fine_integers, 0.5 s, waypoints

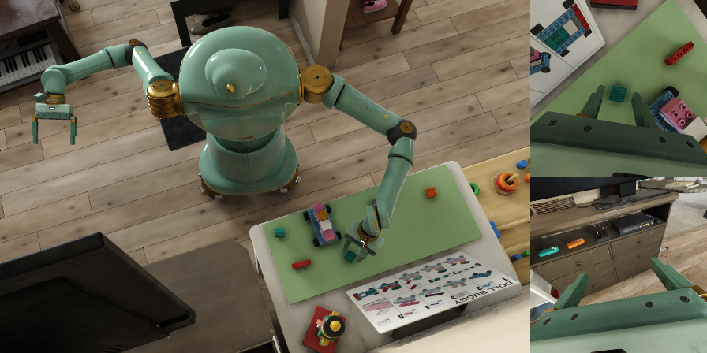R 182 -641 155, 93 -12 -36, -9 -99 10, 110. L 653 310 70, 30 -26 -92, -66 -75 0, 48. Base. Camera 937 5 1635, -35 3 -94, 11 99 -1
18224,-64061,15525,24823,-280,16975,11000,65263,30996,7022,27552,-10477,5689,4831,0,0,0

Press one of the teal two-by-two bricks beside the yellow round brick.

18222,-64068,15512,24822,-282,16977,11000,65270,30846,4670,27527,-10558,5547,4831,3,-1,0
